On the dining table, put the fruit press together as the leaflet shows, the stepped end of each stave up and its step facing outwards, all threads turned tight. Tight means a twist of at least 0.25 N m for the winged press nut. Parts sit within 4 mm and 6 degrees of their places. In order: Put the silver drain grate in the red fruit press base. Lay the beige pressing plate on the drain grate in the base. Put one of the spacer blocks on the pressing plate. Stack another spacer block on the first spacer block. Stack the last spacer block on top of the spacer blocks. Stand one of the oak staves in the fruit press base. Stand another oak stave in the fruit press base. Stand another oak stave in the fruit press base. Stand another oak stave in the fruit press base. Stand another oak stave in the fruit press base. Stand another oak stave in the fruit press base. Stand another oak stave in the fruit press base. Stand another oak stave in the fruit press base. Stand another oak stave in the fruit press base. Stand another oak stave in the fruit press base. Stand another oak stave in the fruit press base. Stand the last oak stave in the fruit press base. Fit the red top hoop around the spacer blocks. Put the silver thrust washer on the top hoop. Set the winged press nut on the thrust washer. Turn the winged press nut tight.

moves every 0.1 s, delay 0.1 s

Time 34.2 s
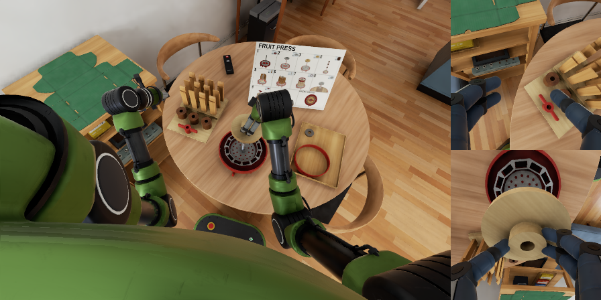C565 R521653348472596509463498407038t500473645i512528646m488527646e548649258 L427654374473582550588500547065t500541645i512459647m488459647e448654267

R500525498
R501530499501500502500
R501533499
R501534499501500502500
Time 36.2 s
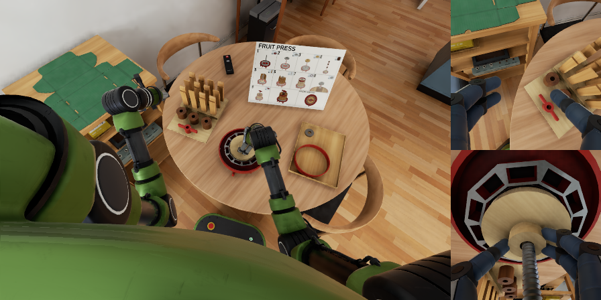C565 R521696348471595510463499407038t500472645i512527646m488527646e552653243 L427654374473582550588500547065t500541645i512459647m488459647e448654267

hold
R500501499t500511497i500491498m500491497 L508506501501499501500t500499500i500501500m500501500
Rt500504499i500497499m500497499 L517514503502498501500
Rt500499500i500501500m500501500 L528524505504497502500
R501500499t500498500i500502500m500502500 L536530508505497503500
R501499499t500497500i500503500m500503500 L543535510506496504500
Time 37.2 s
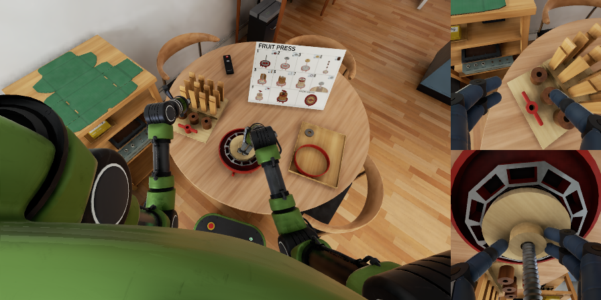C565 R522695347471595510463498407051t500465645i512534646m488533646e553653242 L449673380463575555584501554063t500541645i512460647m488460647e450654256

R526470490500503500500i500501501 L555541513508496504500
R537468487500508500500 L553541513508496504500
R548470484500512500500 L549539512507496504500
R556472481500516500500 L540538509506496504500
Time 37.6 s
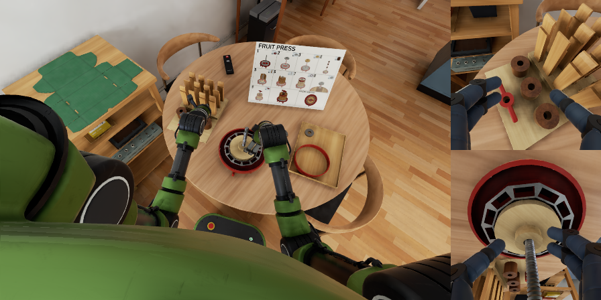C565 R531685344472595511459499409055t500464645i512536647m488535647e554654239 L466687385456568559581501559063t500541645i512460647m488460647e450654260

R560474480500517500500 L531536506505497503500
R562477479500518500500 L518533503504498502500
R562479479500518500500 L509527501
R562480479500518500500 L502518499
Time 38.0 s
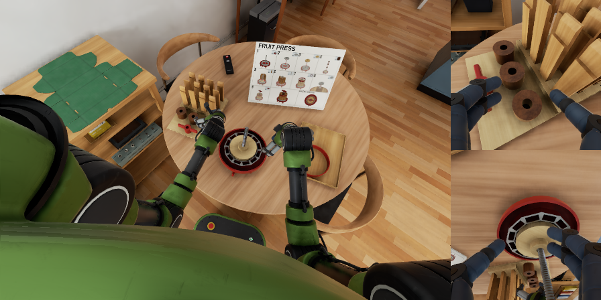C565 R551677338474595517442498419055t500464645i512536647m488535647e556654233 L475699387451563561578500562063t500541645i512460647m488460647e452654265

R563481479501518499500
R563482479500518499500
R564482479500518499500
R564482479500518500500
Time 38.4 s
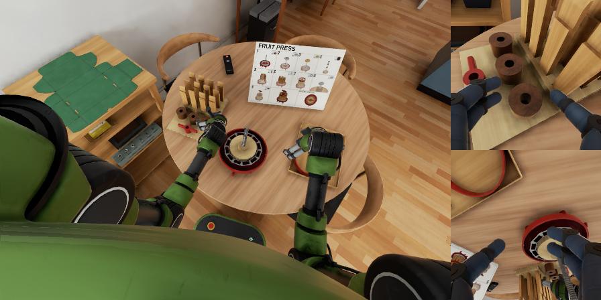C565 R572671331478595523426499433055t500464645i512536647m488535647e556654230 L476702387452563561578500562063t500541645i512460647m488460647e452654265

R564483479500518500500
R564483479500518499500
R564484479500518499500
R564484480500518499500
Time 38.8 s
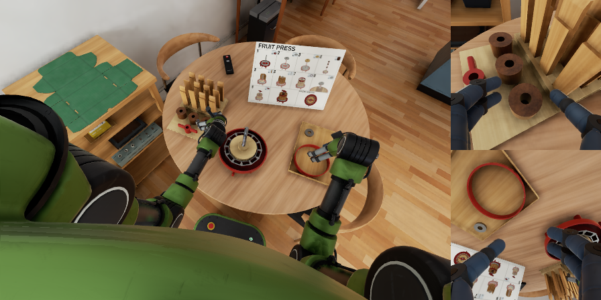C565 R594665325483595527414499449055t500464645i512536647m488535647e558654232 L476702387452563561578500562063t500541645i512460647m488460647e452654265

R564484480500519499500
R564483480500519499500
R563484479500518499500
R560485480500517499500
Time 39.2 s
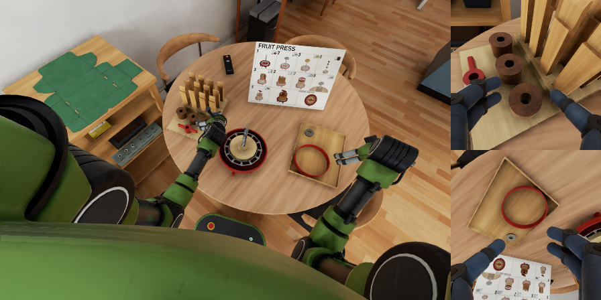C565 R615660318489595531405499469055t500464645i512536647m488535647e563653238 L476702387452563561578500562063t500541645i512460647m488460647e452654265

R555486482500515499500
R547487485500513499500
R538489487500511499500
R524492491500508499500
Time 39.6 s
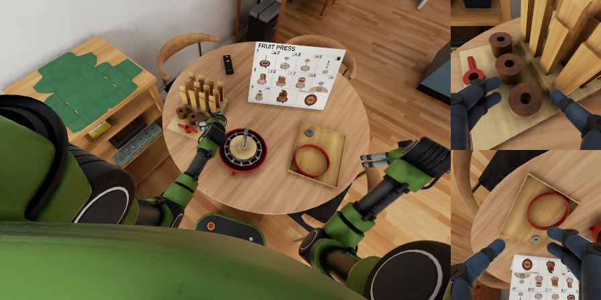C565 R633655313494594532401499485055t500464645i512536647m488535647e570652243 L476702387452563561578500562063t500541645i512460647m488460647e452654265

R512496495
hold
hold
hold
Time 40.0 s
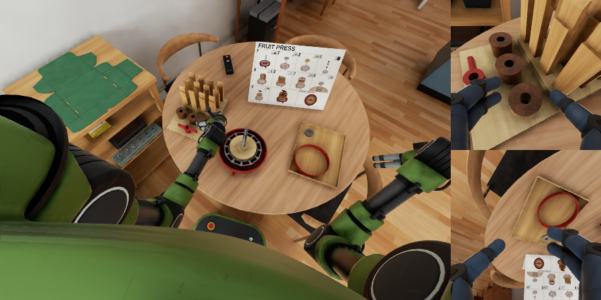C565 R638654311497595532400500491055t500464645i512536647m488535647e571652243 L475702387452563561578500562063t500541645i512460647m488460647e452654265

hold
hold
R498499500 L500500500
R497499500 L500500501
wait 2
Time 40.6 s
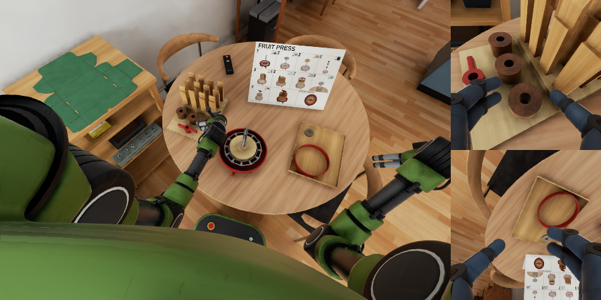C565 R638654311497595532400500491055t500464645i512536647m488535647e571652243 L476702387452563561578500562063t500541645i512460647m488460647e452654265

hold
L499504500
L499509500
L499514500
L499515500
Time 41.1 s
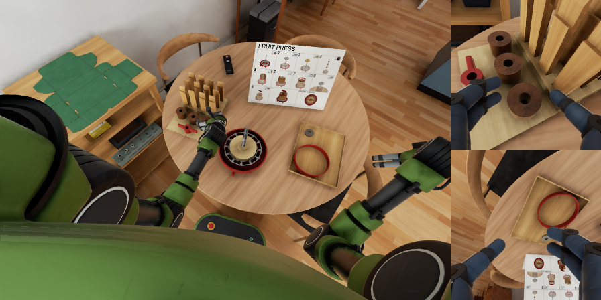C565 R638654311497595532400500491055t500464645i512536647m488535647e571652243 L476703387452563561578500562063t500541645i512460647m488460647e452654265

L499516500
L499515500
L500515499
L500514499
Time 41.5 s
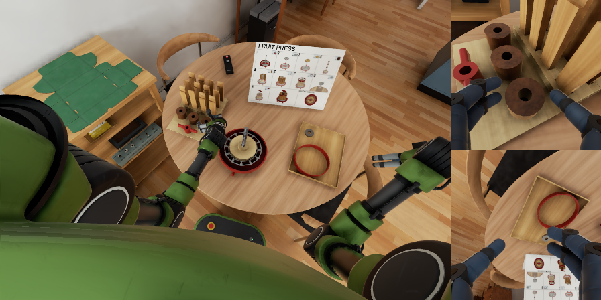C565 R638654311497595532400500491055t500464645i512536647m488535647e571652243 L475709388452563561578500562063t500541645i512460647m488460647e453654267

hold
hold
hold
hold
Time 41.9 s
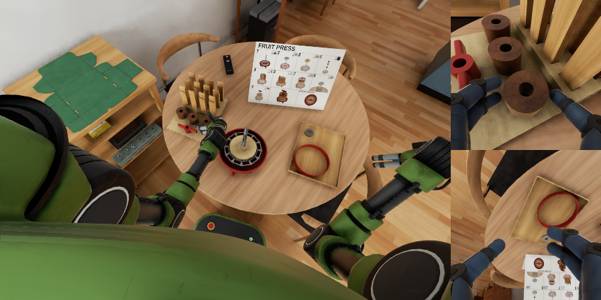C565 R638654311497595532400500491055t500464645i512536647m488535647e571652243 L476712388452563561578500562063t500541645i512460647m488460647e453654267

L499500500t500492500i500508500m500508500
L499501500t500488500i500512500m500512500
Lt500492500i500507500m500507500
Lt500496499
Lt500492498i500507499m500506499
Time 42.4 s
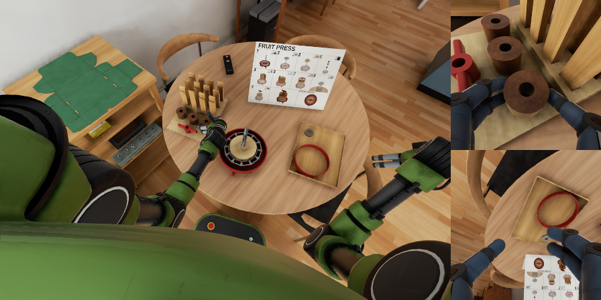C565 R638654311497595532400500491055t500464645i512536647m488535647e571652243 L476713388452563561578500562047t500532645i512467647m488468647e453654268

Lt500485496i500512497m500511497
hold
Lt500484496i500514497m500513497
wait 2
L499492499
L499483500
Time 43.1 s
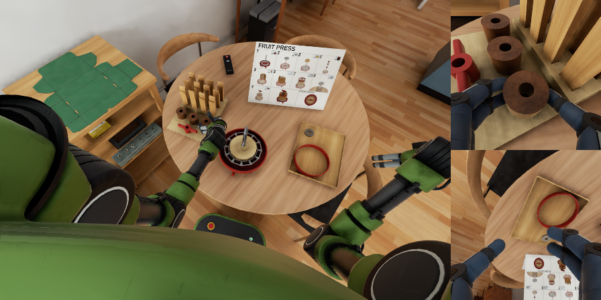C565 R638654311497595532400500491055t500464645i512536647m488535647e571652243 L476713388452563561578500562045t500531644i512468646m488469646e453654267

L501469499500501500500
L504460496500503500500
L509450490500505500500
L515443484500507500500
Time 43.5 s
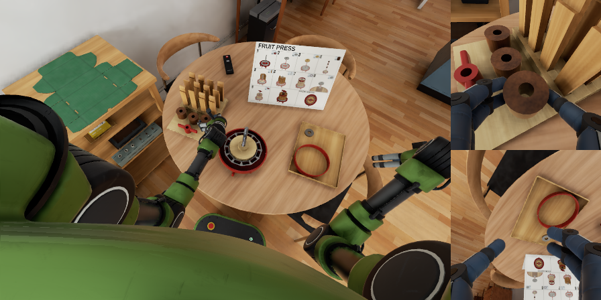C565 R638654311497595532400500491055t500464645i512536647m488535647e571652243 L476705388452563561579500561045t500531644i512468646m488469646e452654265

L520439479500508500500
L524438475500509500500
L526439473500510500500
L528440472500510500500
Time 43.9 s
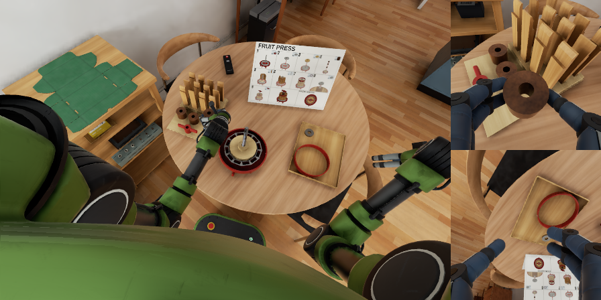C565 R638654311497595532400500491055t500464645i512536647m488535647e571652243 L483683381459563566585500553045t500531644i512468646m488469646e449654259

L530442470500509500500
L532444468500509500500
L534446466500509500500
L535448465500509500500
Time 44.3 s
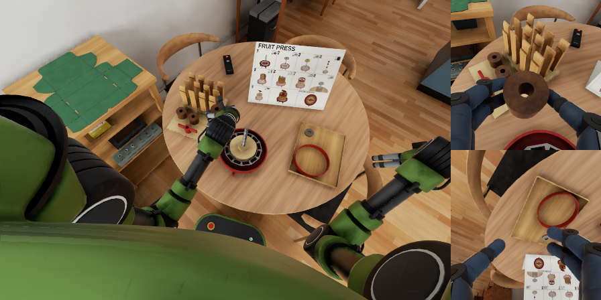C565 R638654311497595532400500491055t500464645i512536647m488535647e571652243 L492666372466563570590500544045t500531644i512468646m488469646e448654257

L538452463500509500500
L540456461500509500500
L541464460500509500500
L540474460500509500500
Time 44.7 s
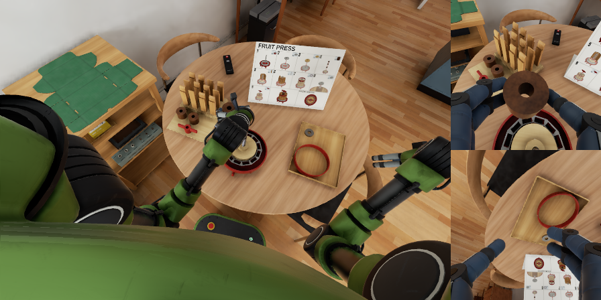C565 R638654311497595532400500491055t500464645i512536647m488535647e571652243 L507648358474563574594500533045t500531644i512468646m488469646e449654260

L535489465500507500500
L529503471500506500500
L518514482
L508518491
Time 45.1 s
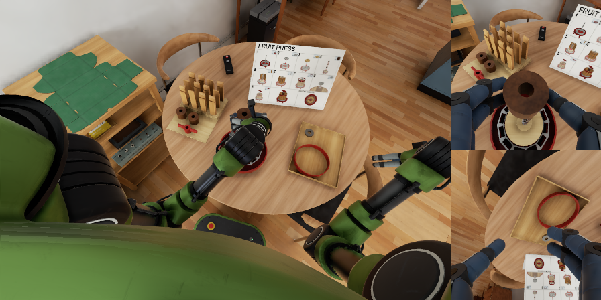C565 R638654311497595532400500491055t500464645i512536647m488535647e571652243 L519645347480562576597501525045t500531644i512468646m488469646e450654261

L502515497499501499500
hold
hold
hold
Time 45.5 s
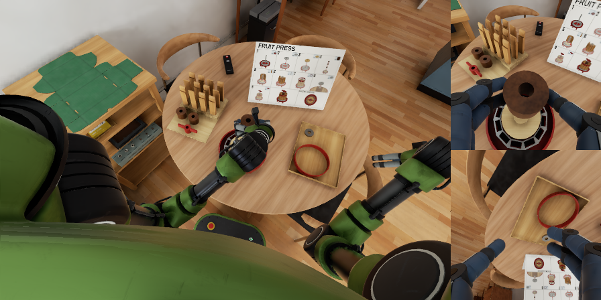C565 R638654311497595532400500491055t500464645i512536647m488535647e571652243 L520649346482563575597500524045t500531644i512468646m488469646e448654260

hold
L499502499
L499505500
L499507500
L499507500
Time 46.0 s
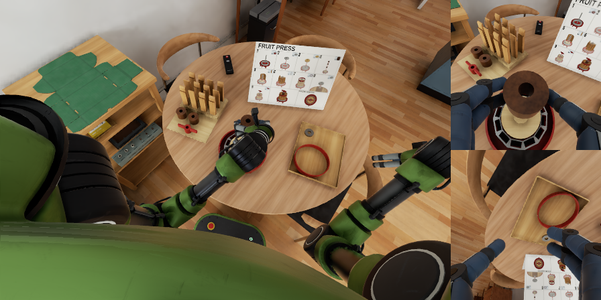C565 R638654311497595532400500491055t500464645i512536647m488535647e571652243 L520650346482563575597500524045t500531644i512468646m488469646e448654259

L499508499
L498509499
L499512499
L499516499
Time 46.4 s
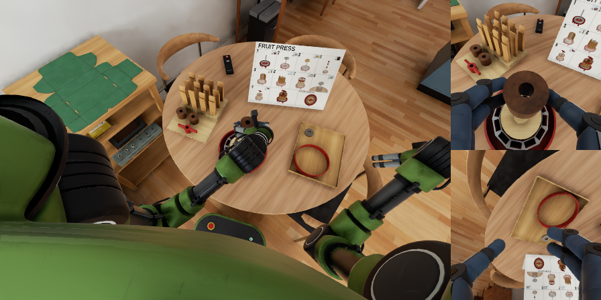C565 R638654311497595532400500491055t500464645i512536647m488535647e571652243 L520653346482563575597500524045t500531644i512468646m488469646e446654258

L499523499
L499528499
L499532499
L499533499
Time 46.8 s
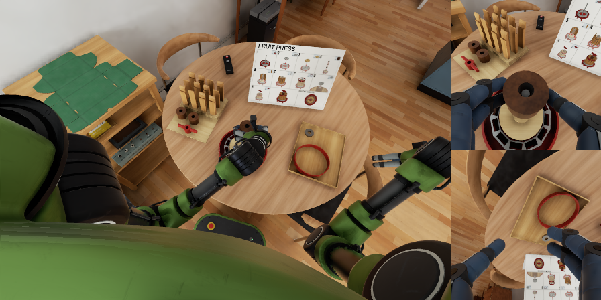C565 R638654311497595532400500491055t500464645i512536647m488535647e571652243 L520660346482563575597500524045t500531644i512468646m488469646e444654257

L499533499
L498533499
L499533499
L499533499
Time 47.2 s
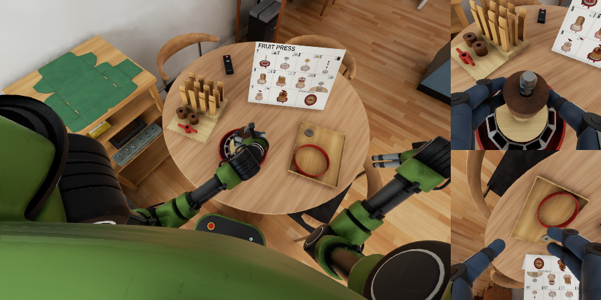C565 R638654311497595532400500491055t500464645i512536647m488535647e571652243 L520673346482563575597500524045t500531644i512468646m488469646e441653255

L499532499
L499531499
L499526499
L499520499
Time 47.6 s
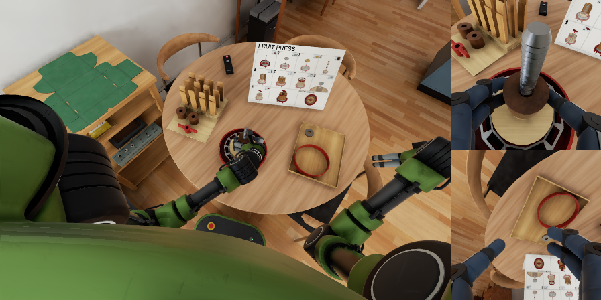C565 R638654311497595532400500491055t500464645i512536647m488535647e571652243 L520683346482563575597500524045t500531644i512468646m488469646e440653254

L499513499
L499509499
hold
hold
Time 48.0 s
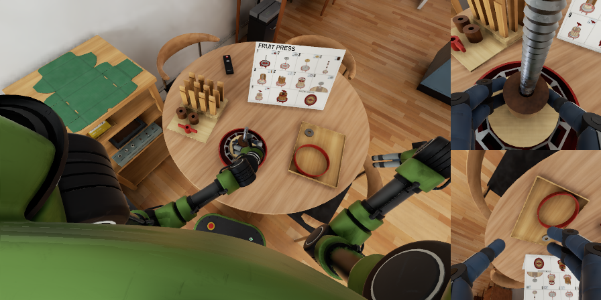C565 R638654311497595532400500491055t500464645i512536647m488535647e571652243 L520688346482563575597500524045t500531644i512468646m488469646e440653254

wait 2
L499500500t500492499i500507499m500506499
L499501500t500499500i500501500m500501500
Lt500501500i500498500m500498500
L499500499t500503500i500497500m500497500
L499499499t500503500i500496500m500496500
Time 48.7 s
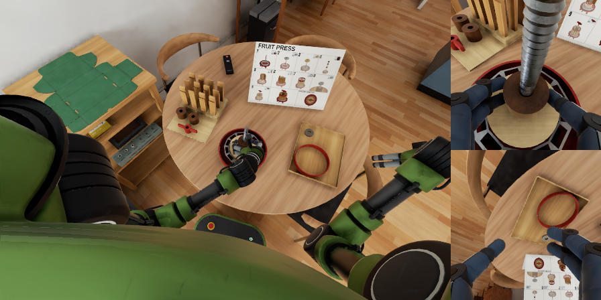C565 R638654311497595532400500491055t500464645i512536647m488535647e571652244 L520689346482563575597500523048t500533645i512467647m488468646e440653254

L500497498t500507500i500494500m500494500
L501491494
L502485488i500497500m500496500
L503475480
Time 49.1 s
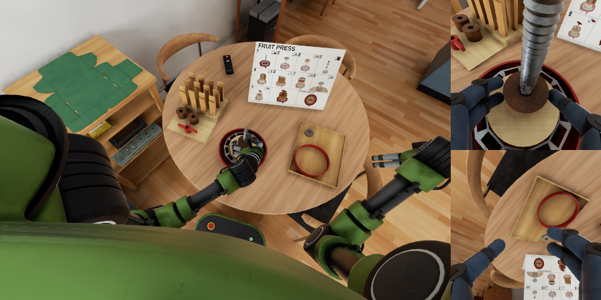C565 R638654311497595532400500491055t500464645i512536647m488535647e571652243 L520688345482563575597500523060t500539645i512461647m488462646e439653254

L503466473499500500500t500501501
L498457467498501499500
L488453465496501499500
L469458472496501499500
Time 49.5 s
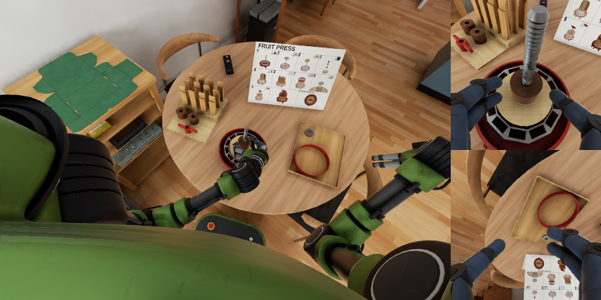C565 R638654311497595532400500491055t500464645i512536647m488535647e571652243 L521676337483564575597500523062t500540646i512461647m488461646e435653254

L452466485496501499500
L439482502496501499500
L436494517496501499500
L438505530496501500500
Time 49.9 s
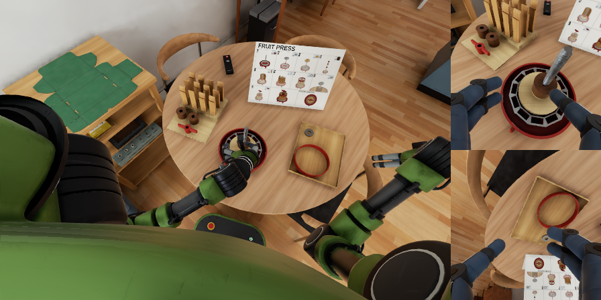C565 R638654312497595532400500491055t500464645i512536647m488535647e571652244 L506666333485568571598500521062t500540646i512461647m488461646e424649244

L442512538496501500500
L446516544496501499500
L449520547496501499500
L453521550496501499500
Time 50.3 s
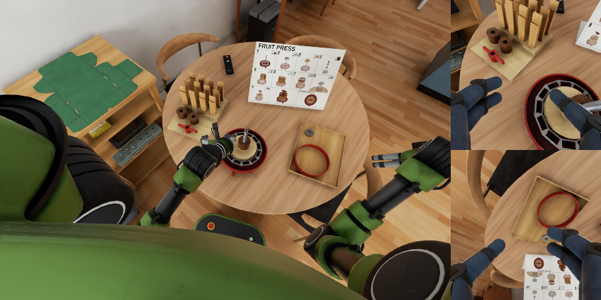C565 R638654312497595532400500491055t500464645i512536647m488535647e571652244 L487671345486572568598500520062t500540646i512461647m488461646e435648232

L456523553496502499500
L460525555496502499500
L463526556496502499500
L466527557496501500500
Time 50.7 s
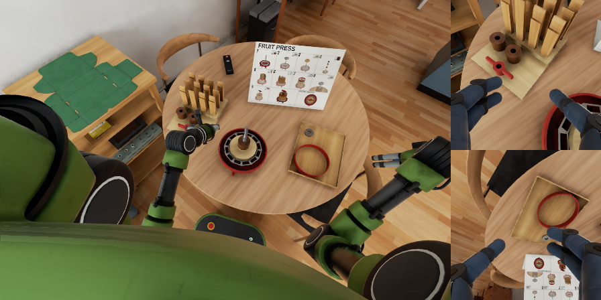C565 R638654312497595532400500491055t500464645i512536647m488535647e571652244 L472679363489576564598500517062t500540646i512461647m488461646e447652243

L469528557496501500500
L472529556496501500500
L476529554496501499500
L481529548497501499500
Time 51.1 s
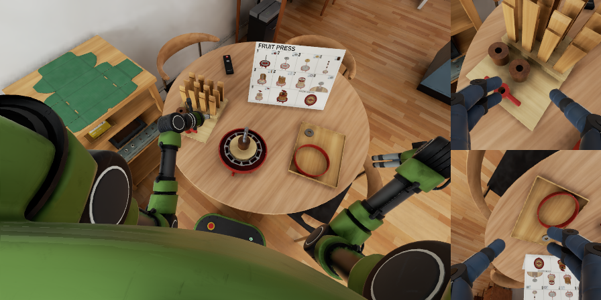C565 R638654311497595532400500491055t500464645i512536647m488535647e571652243 L462689382490579561599500516062t500540646i512461647m488461646e450654262

L486528539497501499500
L491527525
L495525512
L498517503
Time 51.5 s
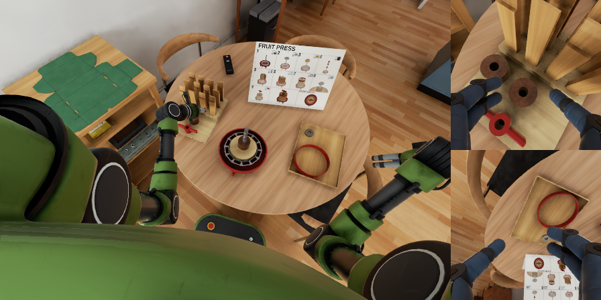C565 R638654311497595532400500491055t500464645i512536647m488535647e571652243 L458699395492581558599500515062t500540646i512461647m488461646e449653274

hold
hold
L500500499
hold
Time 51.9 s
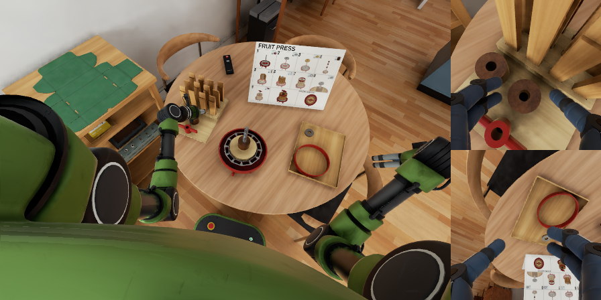C565 R638654311497595532400500491055t500464645i512536647m488535647e571652243 L458702395491581558599500515062t500540646i512461647m488461646e449653274

hold
L500505499
L500510499
L500514498500500501500
L500515499
